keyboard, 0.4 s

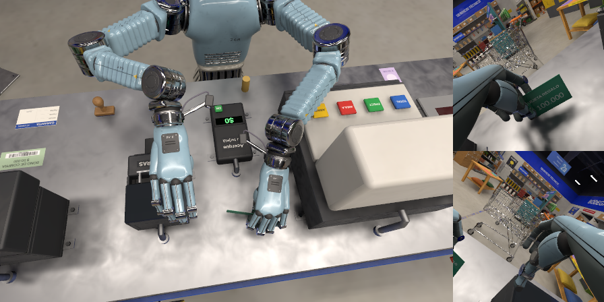R -77 549 157, 4 97 -24, 14 -25 -96, 65, tips 16 48 128, 25 130 128, 6 130 127, -11 130 122, -27 133 106. L 88 682 143, -14 99 -1, 9 3 100, 0, tips 16 -82 125, 25 -93 127, 6 -94 128, -11 -91 122, -28 -93 106. Camera 712, 2 90 44, 100 -2 0

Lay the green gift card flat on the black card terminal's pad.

L> a4 r51 w26 i2 q2
